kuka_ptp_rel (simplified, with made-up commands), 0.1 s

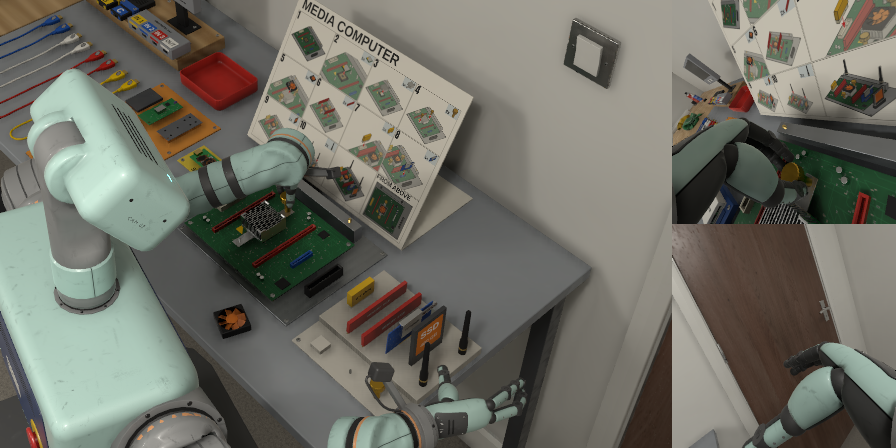R joints 1 13 -12 143 11 -72 111, 440 -176 257, 72 60 -35, 67 -74 11, 81, tips 13 -10 103, 18 89 104, 3 90 105. L joints 20 33 -6 101 48 -134 130, 459 416 65, 2 -2 -100, -26 -96 1, 24, tips 13 -20 105, 18 -57 105, 3 -56 105. Torso joints 289. Base. Camera -85 -733 1306, 34 61 -72, 88 -48 1

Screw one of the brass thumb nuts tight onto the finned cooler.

R: PTP_REL {A1 -0.04, A2 -0.06, A3 -0.10, A4 0.12, A5 -0.10, A6 -0.08, A7 -0.01}
L: PTP_REL {A1 0.34, A2 -1.17, A3 1.10, A4 -0.56, A5 -0.33, A6 -1.45, A7 1.45}
L: GRIP(19.8)
L: SET_thumb({thumb_x -0.1, thumb_y 2.0, thumb_z -0.6})
L: SET_index({index_x 0.0, index_y 3.1, index_z -0.4})
L: SET_middle({middle_x 0.0, middle_y 1.8, middle_z 0.0})
